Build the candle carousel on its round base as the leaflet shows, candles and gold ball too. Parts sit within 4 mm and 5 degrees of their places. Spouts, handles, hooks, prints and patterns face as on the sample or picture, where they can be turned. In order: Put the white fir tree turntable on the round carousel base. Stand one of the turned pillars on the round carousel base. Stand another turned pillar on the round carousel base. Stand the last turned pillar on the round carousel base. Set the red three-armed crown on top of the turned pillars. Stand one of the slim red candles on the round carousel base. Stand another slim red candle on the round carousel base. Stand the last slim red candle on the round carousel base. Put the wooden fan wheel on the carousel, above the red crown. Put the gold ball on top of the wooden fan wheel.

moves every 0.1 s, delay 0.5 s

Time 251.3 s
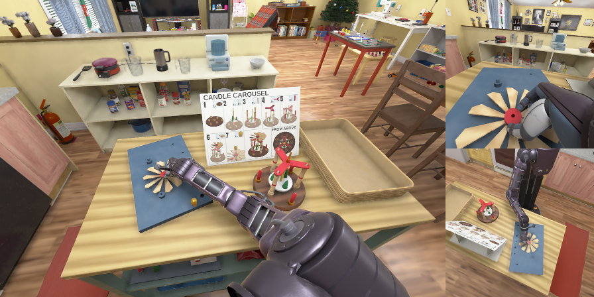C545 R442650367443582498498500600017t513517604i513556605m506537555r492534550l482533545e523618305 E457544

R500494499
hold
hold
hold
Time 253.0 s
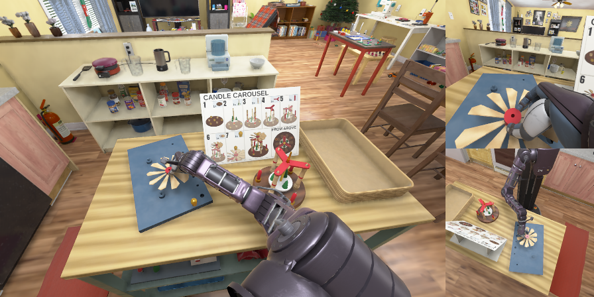C545 R454636361442582498497500600016t513518604i513556606m506537556r492534550l482534545e541616305 E457544

R549475489499498500500m500501499l500500499
R549476491499497500500
R548476492
R549476495500498500500
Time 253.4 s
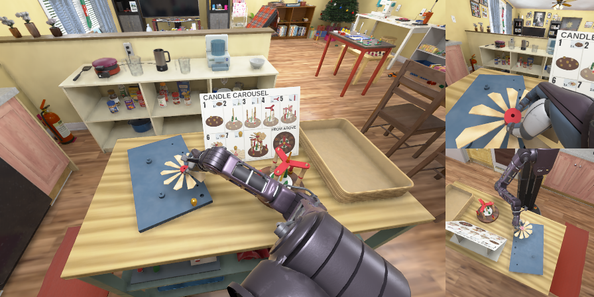C545 R472626355442582497494500600016t513518605i512555606m506537554r492535548l482535544e561609304 E457544

R550477496500498500500
R551478499500498499500
R551478500500498499500
R552480502500498500500
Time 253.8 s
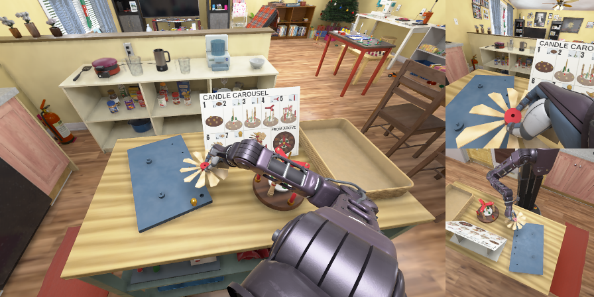C545 R495615350442582494491501600016t513518605i512555605m506538553r492536547l482535543e580596298 E457544

R553481504
R553482506500499500500
R553483508500499500500
R552486510500499500500
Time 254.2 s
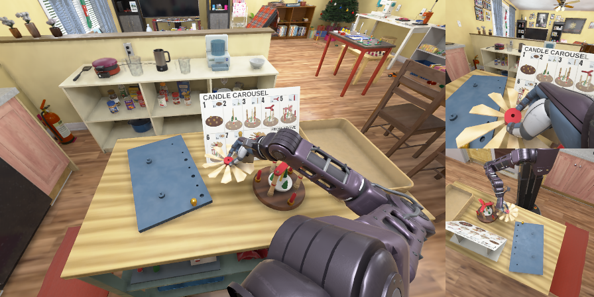C545 R512607349443582493489501599016t513518605i512555605m506538553r492536547l482535543e590591285 E457544

R552489511500499500500
R545495511500499500500
R535501510500499500500
R524507509
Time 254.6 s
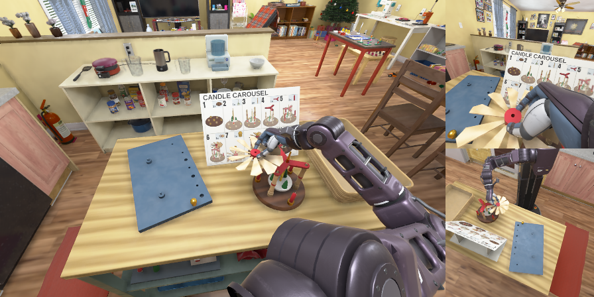C545 R533600351443582492486501599016t513518605i512555605m506538553r492536547l482535543e593590277 E457544

R515510506
R507509503500500499500t500510498i502489497
R502507501t500509498i502490497
R499505500t499505499i501494498
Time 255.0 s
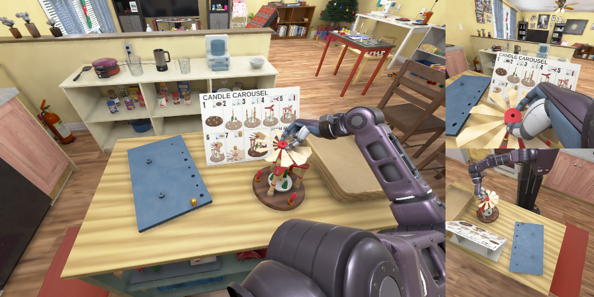C545 R553596355443581491485501599016t513518605i512555605m506538553r492536547l482535543e594588276 E457544

R499503500t500506499m500499502r500500501l500499501
Rr500499502l501499502
Ri501494499m500499502
hold
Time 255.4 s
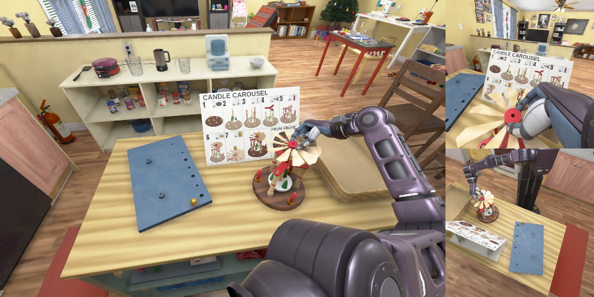C545 R559600357443582490484501599016t513518605i513555605m506538553r492536547l482535543e594589277 E457544

hold
hold
R498500500
R497500501
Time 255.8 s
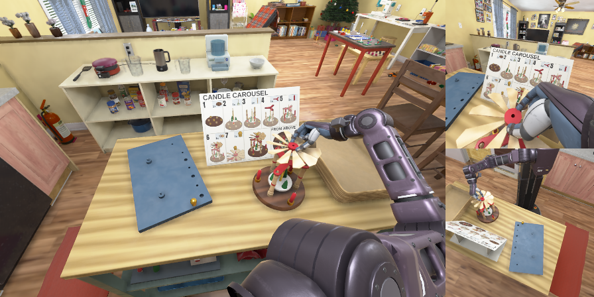C545 R559601357443582490484501599016t512517604i513556605m506537555r492535549l482534544e593589276 E457544

hold
hold
hold
hold
R498501499
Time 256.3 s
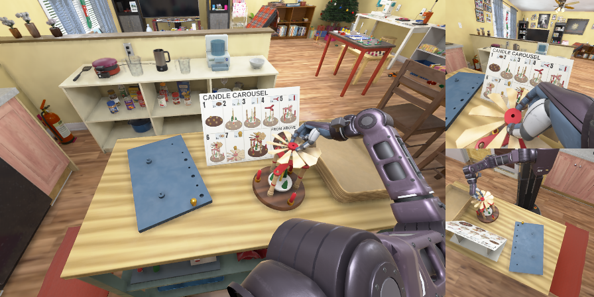C545 R559601357443582490484501599016t512518604i513556605m506537555r492535549l482534545e593589277 E457544

R498503499
R499503499
R499503499500500501500
R498504499
R498505500
R499505500
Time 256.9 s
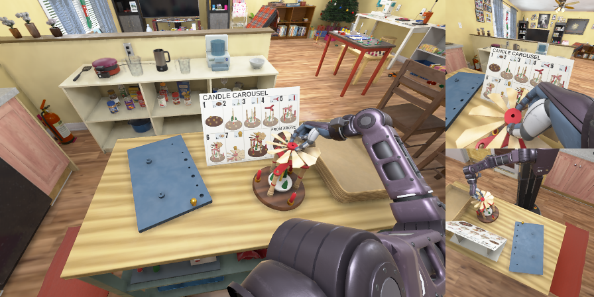C545 R559602358443582490484501599016t512518604i513556605m506537555r492535549l482534545e593590277 E457544

R499505500
R498506499
R498507500m500500501
R499500500t500508499i501492498
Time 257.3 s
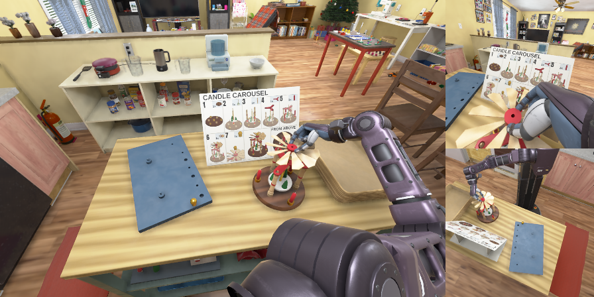C545 R559603357442581490484501599016t512518604i513556605m506537555r492535549l482534545e593591276 E457544

Rt500510499i501491498m500501499
R498498500t500510498r499501499l500501499
Rm500501498
Rr500501498
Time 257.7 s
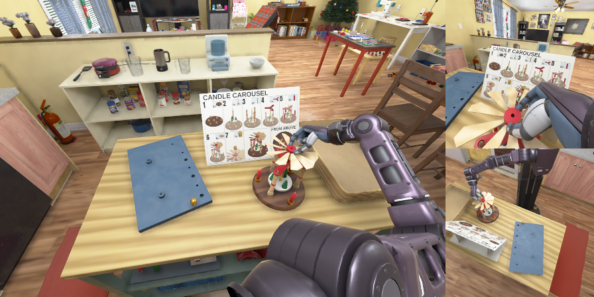C545 R559605358442581490484500599016t514518604i513556605m506537555r492535549l482534545e593591276 E457544

hold
hold
R499501500
R498503500
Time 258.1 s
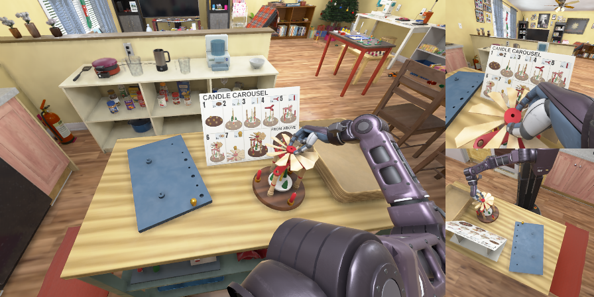C545 R559605357442581490484501599016t513518605i513556606m506538555r491536549l482535544e593591276 E457544

R498505500500500499500
R499507499t500507499i501492498
R499509500t499508498i501490497
R499510500t498510498i501489497
R498509500t498511498i501489497m500500499l500500499
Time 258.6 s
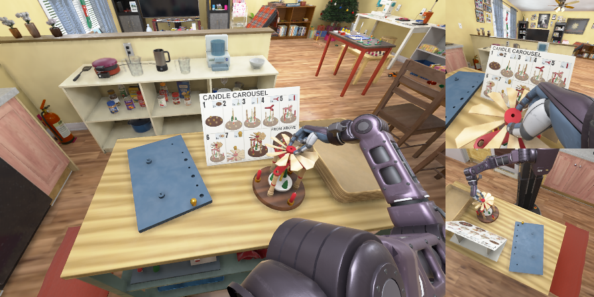C545 R559605357442581490484500599016t513518604i513556606m506538554r492536547l482535544e593591276 E457544

R498509500500500499500t498513498i501488497
R498509500
R499509500
R499509500i502488496
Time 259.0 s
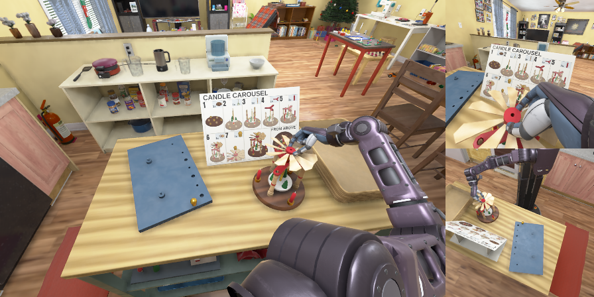C545 R559607358443581490484500599016t515518604i513555605m506538554r492536547l482535544e592592276 E457544

R499509500500500499500
R498509499
R498509499
R499509499500500498500
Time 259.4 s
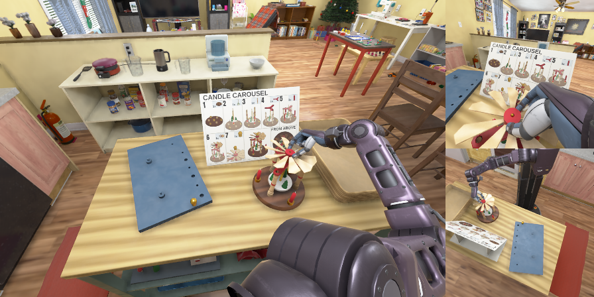C545 R559609358443582491484500599016t514518605i512555605m506538553r492536547l482535543e592593275 E457544

R499510500
hold
R498510500
R498500501499500500500
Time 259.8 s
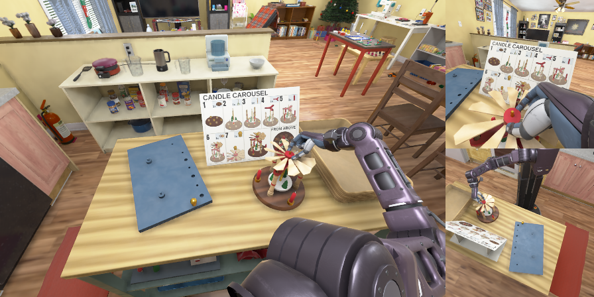C545 R559612358443582491484500599016t514517605i513554605m506538553r492536547l482535543e592594274 E457544

Rt498514497
hold
hold
hold
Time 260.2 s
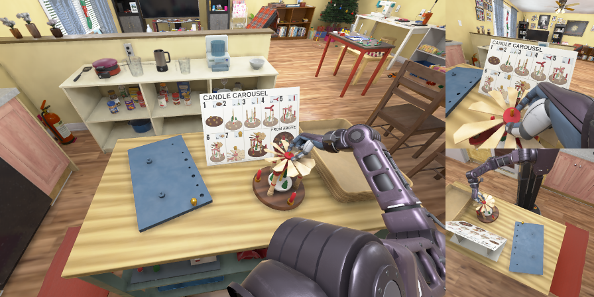C544 R559612358444583492484499599016t515517605i513554605m506538553r492536547l482535543e592594275 E457544

hold
R498501500499497500500
R498501500499494500500
hold
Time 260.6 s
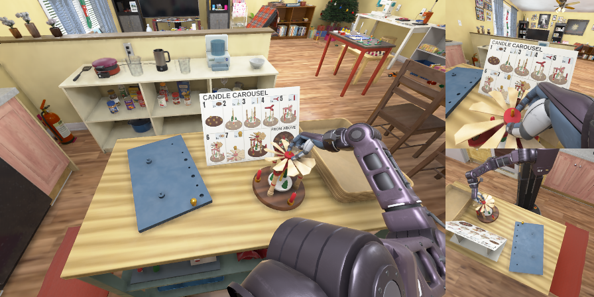C545 R559612358444582491484500599016t514517605i513554605m506538553r492536547l482535543e591594274 E457544

Rt501513497
hold
hold
Rt500507499i501494499
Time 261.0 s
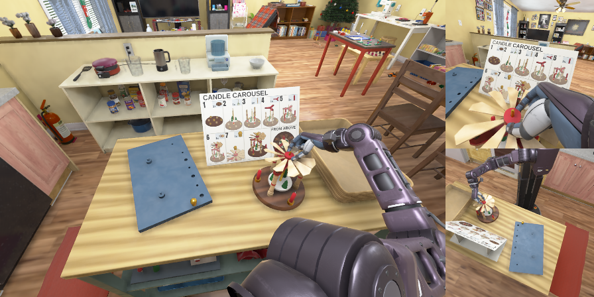C545 R559612358444582489482500598016t514517605i513554605m506538553r492536547l482535543e592594276 E457544

Rt499500500i500500501
Rt500498500i500502500
Rt500496500i500504500
Rt500490500i500513500m500499502r500500501l500500501
Rt499490500i500515500m500499506r500500503l501498502
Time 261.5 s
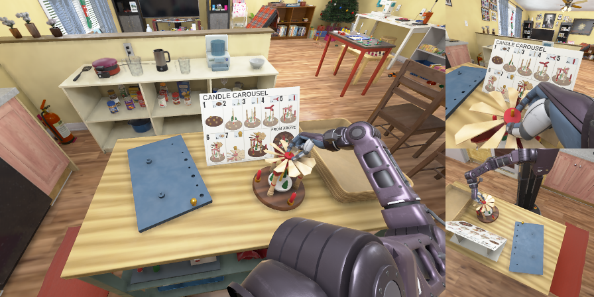C545 R559612357444582488479500598016t515517605i513554605m506538553r492536547l482535543e592593276 E457544

Rt498492499i500514499m500498506r500499503l500498504
Rt498498499i500509499m499500506r500498505l500499503
Rt499503500
R499499500i500498500m500500503r500500503l500500501
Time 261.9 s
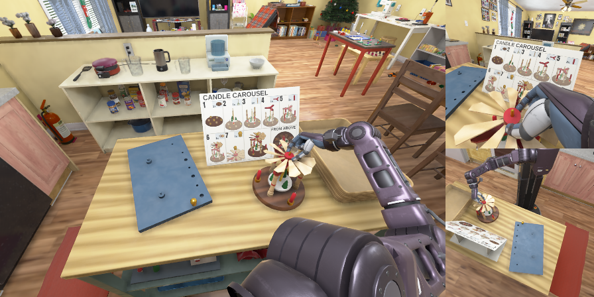C545 R559612357445582488479500598023t515513605i513560605m506538553r492536547l482535543e592594276 E457544

Rt500505500i500494501r500500503l501500503
Rt500508500i500489501m500500499r500500501l501500502
Rt501513499i501486500m500500497r500500498l500501499
Rt501500500i500501500m500500501r500500501l500500501
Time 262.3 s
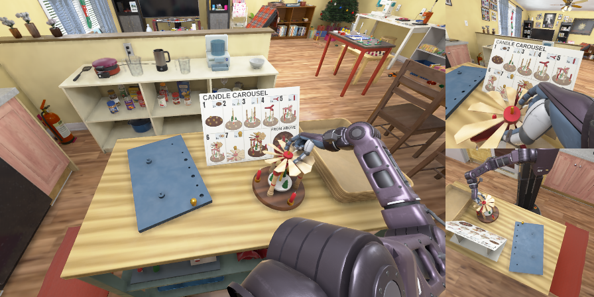C545 R559612357445582488479501598036t513506604i513573605m505536560r492534552l482533546e591594276 E457544

R498498500t500497500m500500502
R497496500i499507500r500500502e503494501
R495492499t500497500i500503500e505491500
R492489498
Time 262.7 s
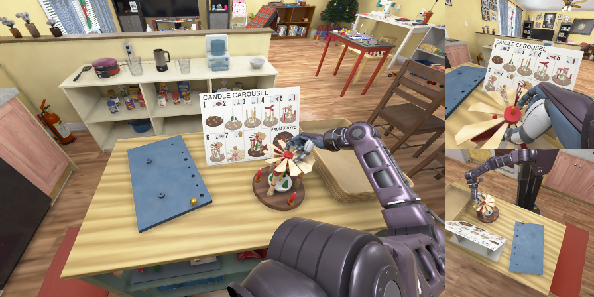C545 R559612357445582487479501598025t513512605i513563605m505536560r492534554l482533548e591593276 E457544

R486485496i500499500
R478483493
R467484490500500501500
R456486488t500501500
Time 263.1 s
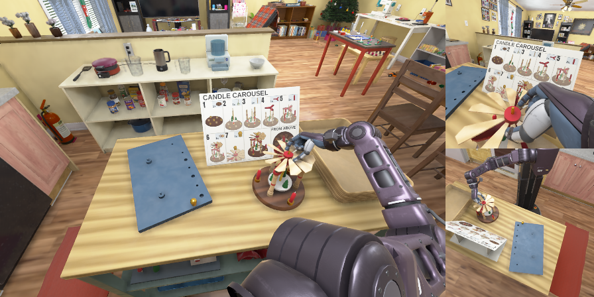C545 R559611357445582488479500598030t512511605i513569605m505536562r492534556l482533550e593592275 E457544

R448491486499501502500
R446499485
R446508485499501502500
R447515485
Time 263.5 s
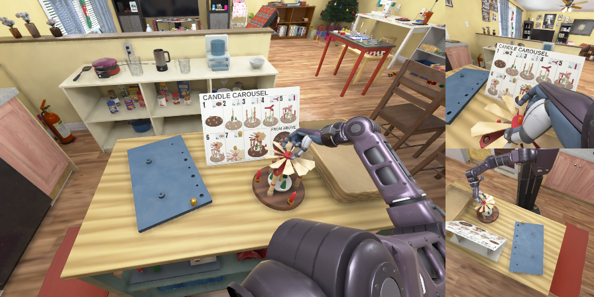C545 R552605355445582488479500598031t513509605i513568605m505536562r492534556l482533550e593590275 E457544

R450521485500501502500
R452525486500501502500
R454529487500501502500
R456533488499501502500
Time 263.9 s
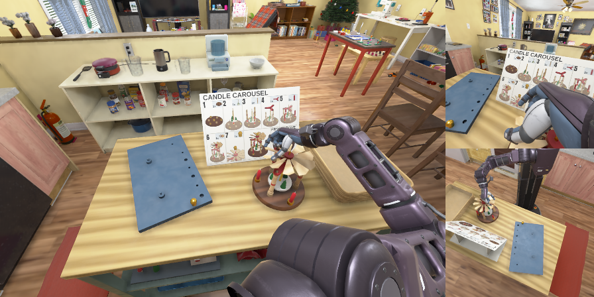C545 R533603350443581488480501598030t513510605i513568605m505536562r492534556l482533550e592591277 E457544

R458536488
R460538489500501502500
R462540489
R464542489500501501500
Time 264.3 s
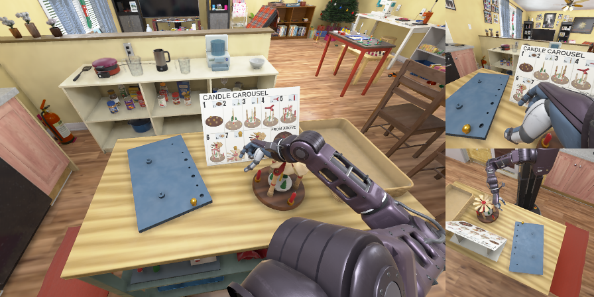C545 R513612344441580488481501598030t513510605i513568605m505536562r492534556l482533550e588597280 E457544

R468539491
R473534492500500501500
R479527494500500501500
R485520496
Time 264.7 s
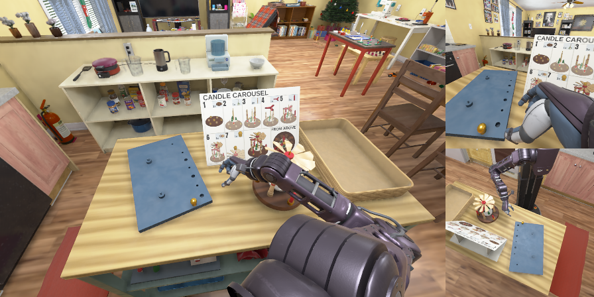C545 R497627340439578489483501598030t513510605i513568605m505536562r492534556l482533550e579608281 E457544

R489514498
R493509499
R495506499
R497503499
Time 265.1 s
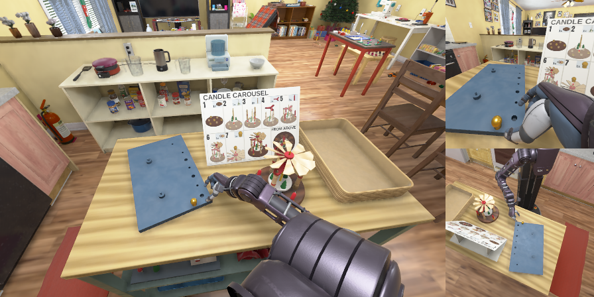C545 R485642336437577489483500599030t513510605i513568605m505536562r492534556l482533550e568618277 E457544

hold
hold
hold
hold
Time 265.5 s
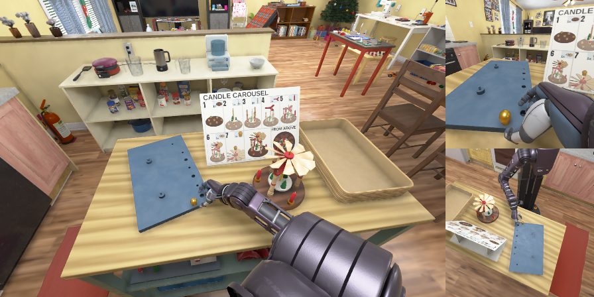C545 R481647336437577489483501599030t513510605i513568605m505536562r492534556l482533550e565621275 E457544

hold
hold
R500500499
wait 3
R494504499t500505500i500495500
R490509499
R487512498t500505500i500495500
R487511498t500504500i500495500
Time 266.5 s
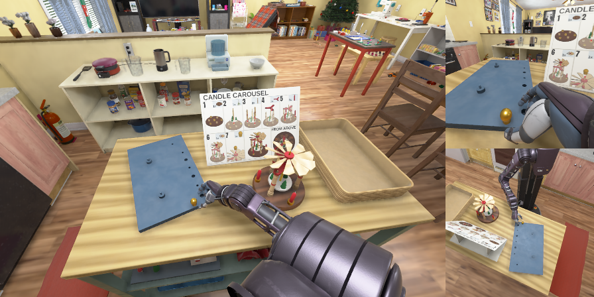C545 R481648335437577489483501599030t513510605i513568605m505536562r492534556l482533550e565621275 E457544

R490509498t500504500i500494500
R494505499t500504500i500494500
Rt500504500i500494500
R499501499t500504500i500494500
R499500499t500505500i500494500
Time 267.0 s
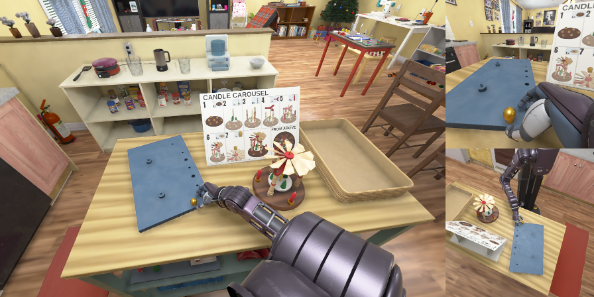C545 R477651335437577489483501599022t513515605i513563606m505536562r492534556l482533550e561623274 E457544

Rt500505500i501494500
Rt500505500i501494500
Rt500502499i501496499
Rt501506498i501492497m500500499r500500499l500500499
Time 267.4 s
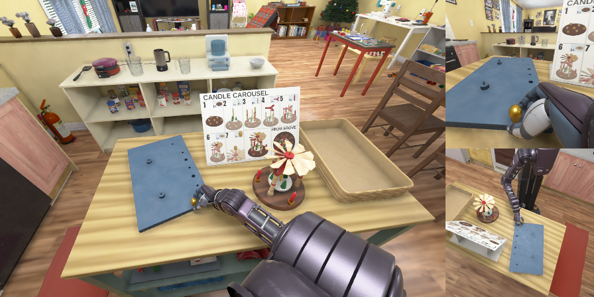C545 R475653335437577489483501599013t513520605i513555606m505536562r492534556l482533550e559624274 E457544

Rt501511497i501489496m500500497r500500497l500500498
Rt501512497
R499499500t501513497i502489497m500500497l501500498
R499497500i502489496m500500497r500500498l501501498
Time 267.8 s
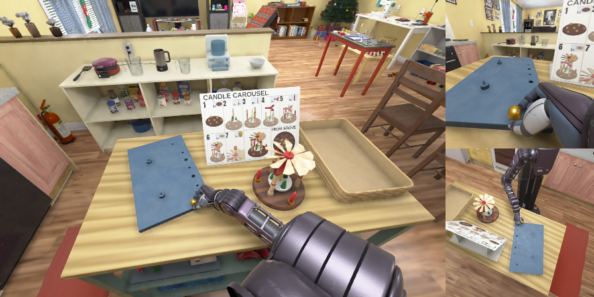C545 R475653335437577489483501599009t513523605i513551606m505536562r492534556l482533550e559624274 E457544

R499495499i502488496r500500498
R499493499m500500497r500500498l500500498
R500492500500501500500r500500498l500500498
R500490501t502512497m500500498r500500498
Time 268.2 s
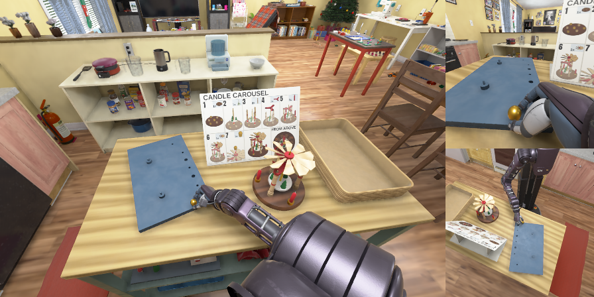C545 R475653335437577489483501599007t513524604i513550606m505537560r492534553l482533548e559624274 E457544

R501488502500501500500m500500498r499500498l500500498
R503485504500502500500
R506479507500503500500m500501498r500501498l500501499
R510474511500504500500
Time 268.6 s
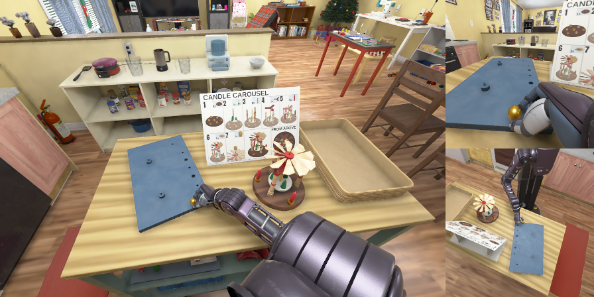C545 R475651335437577489483501599007t512524604i513550606m505537556r492534551l483534545e559624274 E457544

R517468516500505500500
R525463521500506500500
R531461524500508500500e520482519
R535462524500509500500e521481517
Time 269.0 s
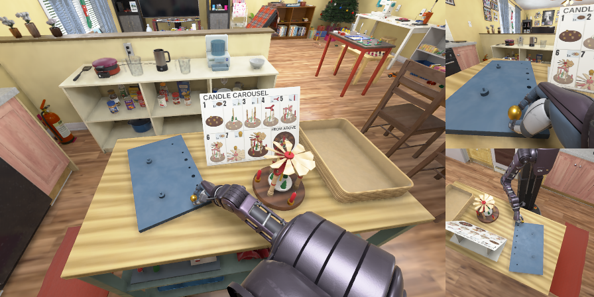C545 R476646336437577490486501599007t513524604i513550606m505537554r491534549l482534543e560623276 E457544

R538464523500509500500r499501499e521481512
R541466521500509500500
R543468519500510499500
R546471517500510499500e525476501
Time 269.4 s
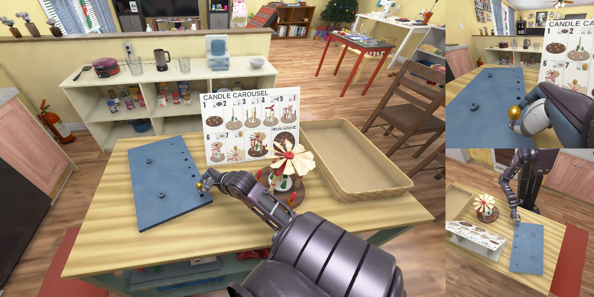C545 R484632343436577495493501600007t513524604i513550606m505538553r492535547l482535543e565618282 E457544

R548473515500510499500e529473497
R550475513500510500500e524478492
R552478509500510500500e523480487
R553481506500509500500e522480482
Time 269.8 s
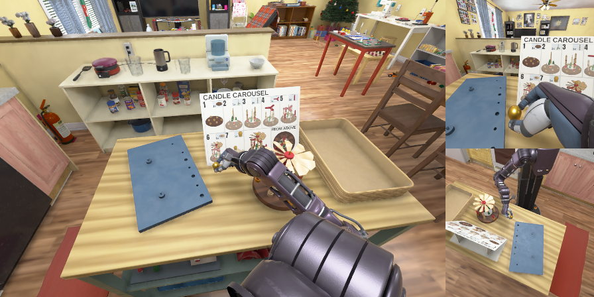C545 R500618353436577503506501600007t513524604i513550606m505538553r491536547l482535543e574611285 E457544

R554484502500509499500e518485479
R556487499500509499500
R551492496500508499500
R543497494500506500500
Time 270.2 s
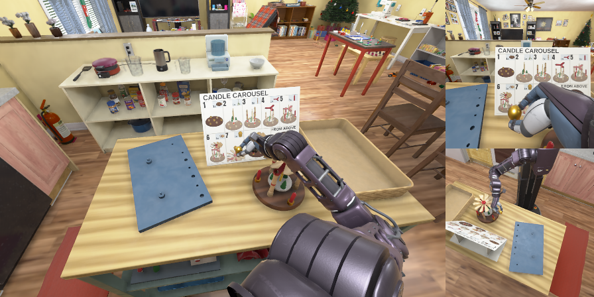C545 R523607360438577513522501598007t513524604i513550606m505538553r491536547l482535543e584602283 E457544

R534501493500504500500
R524503494500503500500
R515504496
R508505497500502499500
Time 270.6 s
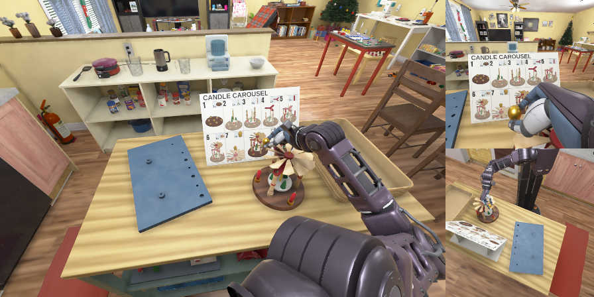C545 R545601360440577520533501594007t513524604i513550606m505538553r491536547l482535543e589598274 E457544

R503504498
R500503499
R499502500
R499501500
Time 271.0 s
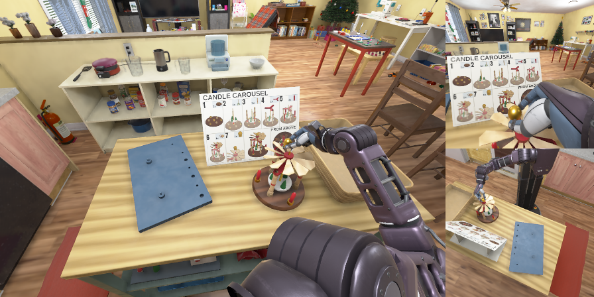C545 R556602358440577522537501593007t513524604i513550606m505538553r491536547l482535543e590599267 E457544

hold
Rt503512496
hold
hold
